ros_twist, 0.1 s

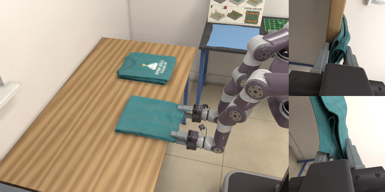R 540 -102 -6, 100 0 -1, 1 0 100, 38. L 534 101 2, 100 0 -1, 1 0 100, 34. Base. Camera 351 1050 1090, 25 -72 -65, -96 -29 -4

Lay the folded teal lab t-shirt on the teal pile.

right_twist: {linear: {x: 0.000, y: -0.001, z: -0.001}, angular: {x: 0.00, y: -0.06, z: 0.05}}
right_gripper: {position: 0.032}
left_twist: {linear: {x: -0.005, y: -0.006, z: -0.002}, angular: {x: -0.02, y: -0.10, z: 0.00}}
left_gripper: {position: 0.028}
cmd_vel: {linear: {x: 0.000, y: 0.000}, angular: {z: 0.00}}
